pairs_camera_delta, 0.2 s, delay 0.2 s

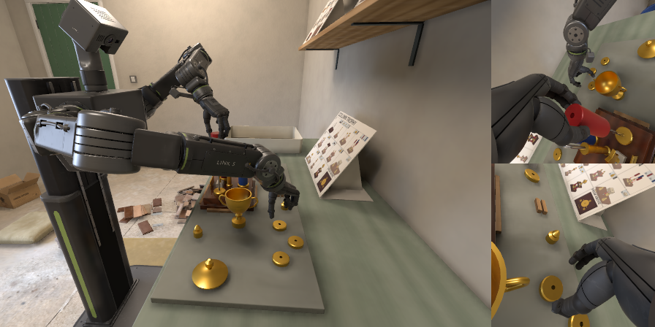R 100 133 642, 0 93 37, 76 -24 61, 57, tips 13 5 105, 20 74 105, 5 74 105, -8 34 56, -18 33 50. L -90 -87 697, 3 92 40, -83 -20 52, 27, tips 14 -18 105, 20 -58 106, 5 -58 105, -8 -36 47, -18 -35 42. Base. Camera 440, 0 -93 -37

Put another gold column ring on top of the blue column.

R: position x=+1 y=+24 z=+10 rotation rx=+0.4 ry=+0.2 rz=-0.5 grip=+1 thumb thumb_x=+0 thumb_y=+0 thumb_z=+0 index index_x=+0 index_y=+0 index_z=+0 middle middle_x=+0 middle_y=+0 middle_z=+0 ring ring_x=+0 ring_y=+0 ring_z=+0 little little_x=+0 little_y=+0 little_z=+0 | L: position x=+1 y=+8 z=+4 grip=-15 thumb thumb_x=+0 thumb_y=-17 thumb_z=-4 index index_x=-1 index_y=+9 index_z=-2 middle middle_x=-1 middle_y=+8 middle_z=-3 ring ring_x=+0 ring_y=+0 ring_z=+0 little little_x=+0 little_y=+0 little_z=+0 | base forward=+0 left=+0 turn_left=+0.0
